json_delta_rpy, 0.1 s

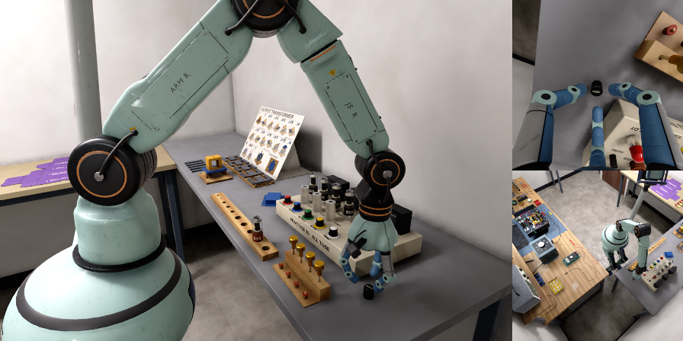R 417 -188 49, 0 0 -100, 11 99 0, 39, tips 0 -27 147, 24 14 147, -23 14 146. Base. Camera -5 -586 493, 38 86 -33, 91 -42 -5

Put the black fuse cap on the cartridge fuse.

{"arm": {"position": {"x": 0.1, "y": -0.7, "z": -3.1}, "grip": 0.26, "thumb": {"thumb_x": 0.0, "thumb_y": 2.6, "thumb_z": 0.0}, "index": {"index_x": -2.1, "index_y": -1.1, "index_z": -0.1}, "middle": {"middle_x": 2.1, "middle_y": -1.1, "middle_z": -0.1}}}
